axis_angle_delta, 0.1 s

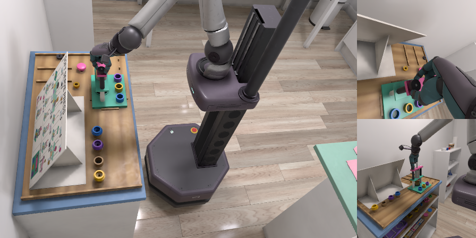R 524 2 222, 0 0 -100, 78 -63 0, 11, tips 9 28 124, 15 64 125, 7 44 67, -9 40 59, -21 40 54. Base. Camera 546 880 1116, -25 -55 -79, -97 19 17

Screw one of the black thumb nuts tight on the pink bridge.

position: -0.1 -0.2 0.1; rotation: 0.00 0.00 -1.00 17.0; gripper: 0.0; thumb: 1.1 2.9 -1.1; index: 0.5 -2.5 -1.0; middle: 0.0 0.0 -0.2; ring: 0.0 0.0 -0.2; little: 0.0 0.1 -0.1
base: 0.0 0.0 0.0
